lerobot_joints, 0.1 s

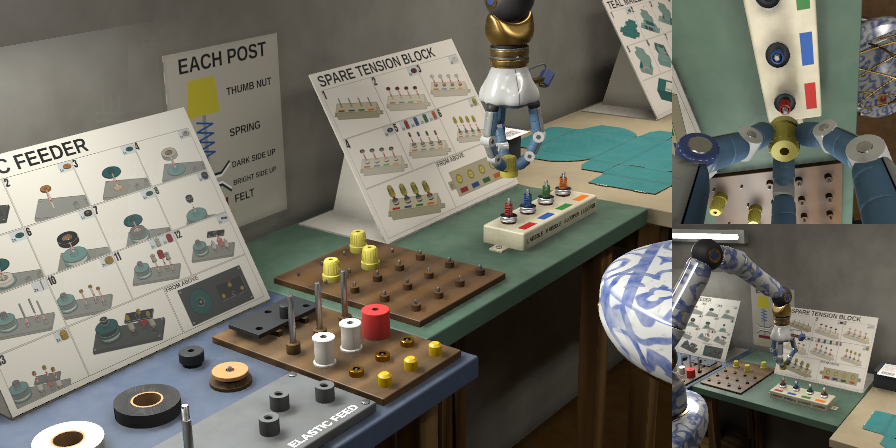R joints 31 29 -4 99 2 52 -163, 450 -261 135, -1 0 -100, -61 79 1, 18, tips 0 -17 147, 15 10 147, -15 8 146. Torso joints 520. Base. Camera -34 1266 582, 44 -84 -32, -89 -45 -4
{"j1.pos": 31.0, "j2.pos": 28.8, "j3.pos": -3.6, "j4.pos": 99.3, "j5.pos": 2.2, "j6.pos": 52.4, "j7.pos": -163.2, "grip.pos": 13, "thumb_x.pos": 0.0, "thumb_y.pos": -17.1, "thumb_z.pos": 146.6, "index_x.pos": 14.8, "index_y.pos": 9.5, "index_z.pos": 146.9, "middle_x.pos": -14.7, "middle_y.pos": 8.2, "middle_z.pos": 146.0, "t1.pos": 520.1, "forward.pos": 0.0, "left.pos": 0.0, "turn_left.pos": 0.0}

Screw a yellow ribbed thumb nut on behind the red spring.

{"j1.pos": 30.9, "j2.pos": 29.1, "j3.pos": -3.7, "j4.pos": 99.4, "j5.pos": 2.1, "j6.pos": 52.0, "j7.pos": -162.9, "grip.pos": 2, "thumb_x.pos": 0.0, "thumb_y.pos": -9.1, "thumb_z.pos": 142.6, "index_x.pos": 4.8, "index_y.pos": 1.5, "index_z.pos": 140.9, "middle_x.pos": -6.7, "middle_y.pos": 4.2, "middle_z.pos": 142.0, "t1.pos": 520.2, "forward.pos": 0.2, "left.pos": -0.1, "turn_left.pos": 0.0}
